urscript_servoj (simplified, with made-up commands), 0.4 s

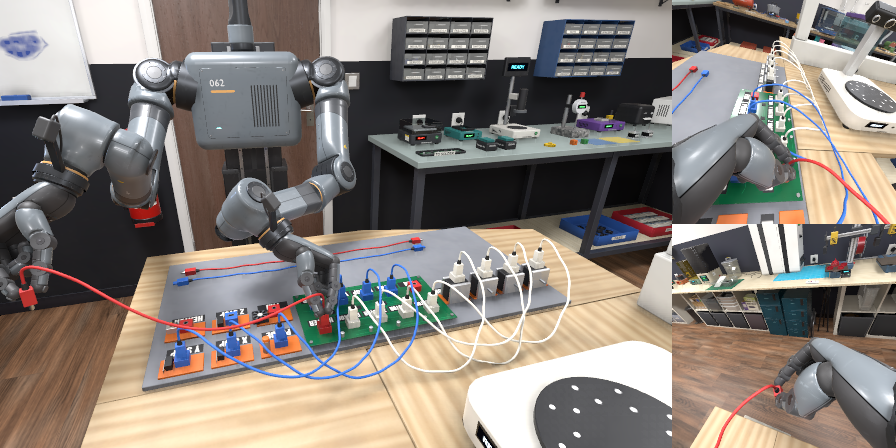R joints 36 14 -8 88 -11 -90 114, 719 -272 182, 64 27 -72, 12 -96 -25, 0, tips 12 35 123, 24 57 125, 6 45 64, -14 43 56. L joints 38 4 -39 70 -18 -101 166, 671 111 60, 73 3 -68, 27 -93 24, 0, tips 17 -37 125, 24 -51 124, 6 -45 64, -14 -42 57. Torso joints 688. Base. Camera 1190 36 444, -90 17 -41, 19 98 -1
right: servoj([0.6336, 0.2378, -0.1427, 1.5310, -0.1940, -1.5696, 1.9856])
right: rq_move(255)
right: set_thumb([0.012, 0.035, 0.123])
right: set_index([0.024, 0.057, 0.125])
right: set_middle([0.006, 0.045, 0.064])
right: set_ring([-0.014, 0.043, 0.056])
left: servoj([0.6667, 0.0776, -0.6798, 1.2246, -0.3214, -1.7555, 2.8886])
left: rq_move(255)
left: set_thumb([0.017, -0.037, 0.125])
left: set_index([0.024, -0.051, 0.124])
left: set_middle([0.006, -0.045, 0.064])
left: set_ring([-0.014, -0.042, 0.057])
set_torso([0.688])
set_base([0.000, 0.000, 0.0000])

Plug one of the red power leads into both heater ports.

right: servoj([0.6338, 0.2376, -0.1428, 1.5341, -0.1945, -1.5722, 1.9851])
right: set_thumb([0.016, 0.047, 0.120])
right: set_index([0.023, 0.045, 0.120])
right: set_ring([-0.013, 0.042, 0.056])
left: servoj([0.6760, 0.0862, -0.6861, 1.2452, -0.2924, -1.7943, 2.8766])
left: set_thumb([0.018, -0.044, 0.121])
left: set_index([0.023, -0.049, 0.122])
left: set_middle([0.006, -0.044, 0.067])
left: set_ring([-0.014, -0.042, 0.060])
set_base([0.000, 0.000, 0.0001])
